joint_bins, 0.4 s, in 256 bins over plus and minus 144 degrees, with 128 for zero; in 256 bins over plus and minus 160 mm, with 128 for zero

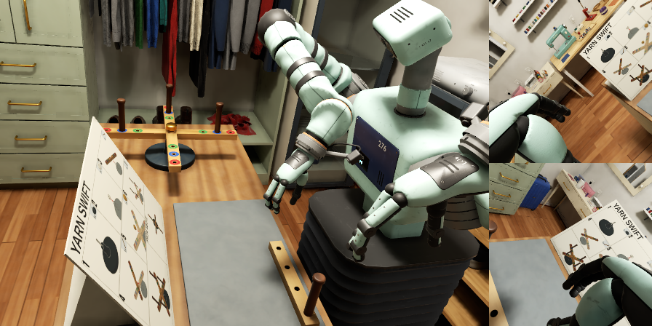R joints 132 29 -90 117 100 -80 124, 361 107 178, 0 -2 -100, 92 38 0, 38, tips 12 14 105, 20 65 105, 5 65 105. L joints 72 125 -33 107 143 -92 45, 381 433 371, 0 0 -100, -100 0 0, 81, tips 13 10 103, 18 -89 104, 3 -90 105. Torso joints 220. Base. Camera 647 684 626, -27 -83 -50, -96 24 13

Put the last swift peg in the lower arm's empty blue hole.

125 116 132 114 125 132 114 120 128 128 128 128 128 128 128 128 128 128 128 128 128 128 128 128 255 128 128 128 128 128 128 128 128 128 128 128 128 128
